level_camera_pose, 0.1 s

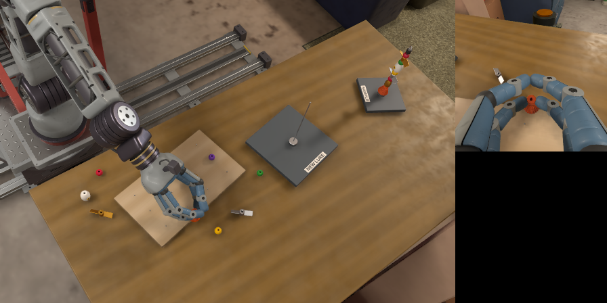R 34 947 403, 69 55 -46, -56 0 -83, 0, tips 18 -7 146, 18 6 146, -18 13 146, -18 -13 146. Camera 1011, 9 86 50, 99 -11 0
R509737351569555454444500417000t500500500i500500500m500500500r500500500

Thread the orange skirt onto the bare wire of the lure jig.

R512729354t500503499i500497499m500496499r500504498
